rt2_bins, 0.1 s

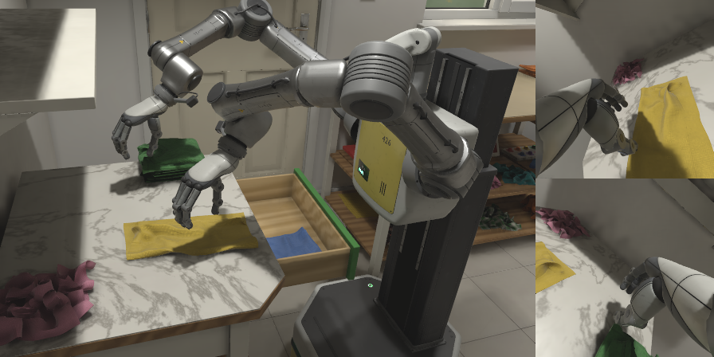R 725 -175 919, 14 2 -99, 97 17 14, 45, tips 14 20 134, 25 81 135, 7 82 136, -11 82 132. L 624 99 890, 9 5 -99, -90 -42 -11, 69, tips 12 -9 134, 25 -93 135, 6 -94 135, -12 -95 131. Base. Camera 779 946 1457, -30 -82 -49, -95 32 5

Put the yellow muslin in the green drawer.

0 123 136 126 128 130 128 137 128 127 128 128 129 128 128 128 128 128 128 128 129 130 126 126 130 116 85 128 128 128 128 128 128 128 128 128 128 128 128 128 128 128
